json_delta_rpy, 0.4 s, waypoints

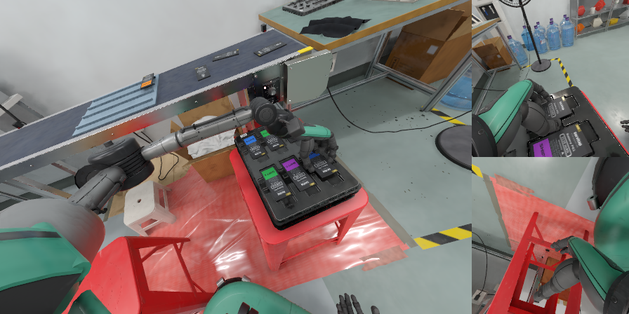R 316 -164 330, 92 38 10, 5 14 -99, 96, tips 15 -12 123, 21 106 124, 4 106 125, -13 107 122, -28 104 102. L 573 15 586, -29 -32 -90, -70 71 -3, 26, tips 16 -18 124, 15 -73 125, 6 -45 63, -10 -43 56, -22 -42 51. Base. Head 28 26. Camera 295 40 982, 46 42 -78, 41 -88 -24

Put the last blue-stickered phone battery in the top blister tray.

{"right": {"position": {"x": -0.1, "y": 0.0, "z": 0.0}, "thumb": {"thumb_x": -0.1, "thumb_y": 0.1, "thumb_z": 0.0}, "index": {"index_x": 0.0, "index_y": -0.1, "index_z": 0.0}, "ring": {"ring_x": 0.0, "ring_y": -0.1, "ring_z": 0.0}}, "left": {"position": {"x": -0.3, "y": 0.2, "z": -2.6}, "grip": 0.12, "thumb": {"thumb_x": 0.6, "thumb_y": -14.0, "thumb_z": -2.5}, "index": {"index_x": 1.6, "index_y": 12.4, "index_z": -2.4}, "middle": {"middle_x": 0.0, "middle_y": -0.1, "middle_z": 0.0}, "ring": {"ring_x": -0.1, "ring_y": -0.3, "ring_z": -0.2}, "little": {"little_x": 0.4, "little_y": 0.0, "little_z": 0.0}}, "base": {"forward": 0.1, "left": 0.2, "turn_left": 0.0}}
